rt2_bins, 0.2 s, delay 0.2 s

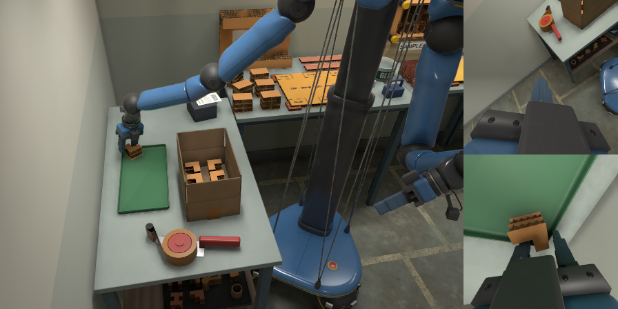R 336 -762 35, 9 -23 -97, 91 -37 17, 45. L 506 188 337, 36 -67 -65, -85 5 -52, 0. Base. Camera 1234 98 1048, -69 -30 -66, -43 90 3

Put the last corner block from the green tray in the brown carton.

0 128 128 129 128 128 128 141 128 128 128 128 128 128 255 128 128 128
